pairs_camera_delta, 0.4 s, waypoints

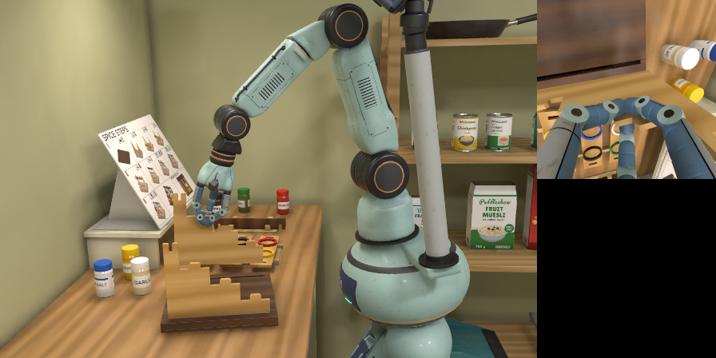R -154 101 1399, -27 93 23, -82 -35 45, 2, tips 0 -8 144, 6 0 145, -11 7 147. Base. Camera 1445, -3 -97 -23

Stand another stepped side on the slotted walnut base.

position x=+0 y=+11 z=-3 rotation rx=-0.1 ry=-0.6 rz=+0.1 grip=+22 thumb thumb_x=+0 thumb_y=+20 thumb_z=-13 index index_x=-27 index_y=-12 index_z=-23 middle middle_x=+30 middle_y=-18 middle_z=-25 | base forward=+0 left=+0 turn_left=+0.0
